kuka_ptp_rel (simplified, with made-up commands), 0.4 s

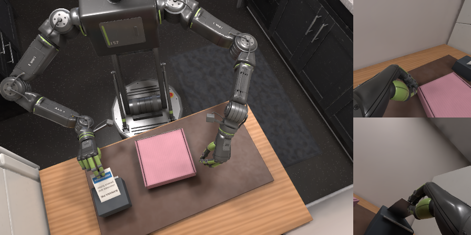R joints 65 50 -94 105 -52 -56 122, 612 -167 144, 89 17 -42, 42 7 91, 0, tips 15 41 124, 23 52 125, 6 53 125, -10 42 56, -22 41 51. L joints 75 51 -72 78 92 -46 33, 628 219 139, 0 -58 -81, -100 0 0, 0, tips 15 -42 124, 24 -51 126, 6 -50 125, -10 -41 61, -22 -40 55. Torso joints 419. Camera 882 89 1139, -41 6 -91, 18 98 -2

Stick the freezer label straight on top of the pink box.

R: PTP_REL {A1 1.35, A2 -6.60, A3 0.82, A4 8.25, A5 9.33, A6 -11.58, A7 -14.64}
L: PTP_REL {A1 -0.08, A2 -0.08, A3 0.01, A4 -0.18, A5 0.06, A6 0.04, A7 -0.15}
